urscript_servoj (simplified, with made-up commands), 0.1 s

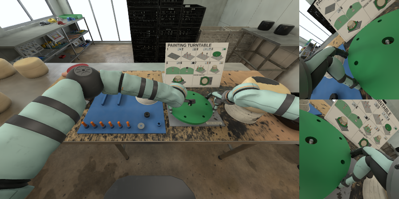R joints 54 88 -57 116 73 -58 79, 504 -338 926, 1 10 -99, 100 -10 0, 81, tips 7 -10 102, 20 91 103, 5 90 106. L joints 103 16 -91 85 83 -88 134, 505 -115 926, 1 -10 -100, -99 -10 0, 81, tips 8 12 101, 20 -85 106, 5 -89 105. Torso joints 239. Base. Head 0 40. Camera 146 -2 1363, 67 0 -74, 0 -100 0
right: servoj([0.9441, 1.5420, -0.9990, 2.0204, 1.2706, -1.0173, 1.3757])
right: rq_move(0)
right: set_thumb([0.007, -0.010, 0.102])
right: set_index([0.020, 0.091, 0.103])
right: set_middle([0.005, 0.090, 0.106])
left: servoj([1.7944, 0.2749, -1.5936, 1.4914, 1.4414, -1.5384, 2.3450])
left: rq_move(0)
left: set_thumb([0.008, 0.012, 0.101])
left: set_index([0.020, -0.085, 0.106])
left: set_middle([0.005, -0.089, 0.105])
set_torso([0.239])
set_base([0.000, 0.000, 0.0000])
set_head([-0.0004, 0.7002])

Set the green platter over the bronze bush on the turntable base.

right: servoj([0.9372, 1.5208, -1.0026, 2.0188, 1.2550, -1.0045, 1.3659])
right: rq_move(23)
right: set_thumb([0.016, -0.007, 0.103])
right: set_index([0.032, 0.090, 0.102])
left: servoj([1.7814, 0.2577, -1.5909, 1.4711, 1.4239, -1.5127, 2.3126])
left: rq_move(28)
left: set_thumb([0.017, 0.006, 0.103])
left: set_index([0.029, -0.072, 0.108])
set_base([0.000, 0.000, -0.0001])
set_head([-0.0017, 0.6998])
